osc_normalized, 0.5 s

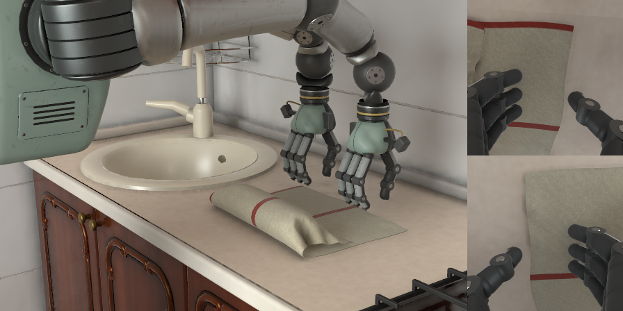R 672 -80 51, -1 -1 -100, -100 -1 1, 51, tips 0 -35 145, 23 33 147, 0 34 147, -23 34 147. L 669 91 56, -1 0 -100, 100 1 -1, 51, tips 0 35 145, 23 -33 147, 0 -33 147, -23 -33 147. Base. Camera -284 -1121 519, 51 82 -27, 84 -54 -2

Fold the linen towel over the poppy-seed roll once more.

[-0.056, -0.004, -0.064, 0.000, -0.013, 0.000, 0.18, 0.000, 0.000, 0.000, 0.000, 0.000, 0.000, 0.000, 0.000, 0.000, 0.000, 0.000, 0.000, -0.032, 0.006, -0.081, -0.001, -0.013, 0.000, 0.19, 0.000, 0.000, 0.000, 0.000, 0.000, 0.000, 0.000, 0.000, 0.000, 0.000, 0.000, 0.000, 0.000, 0.000, 0.000]
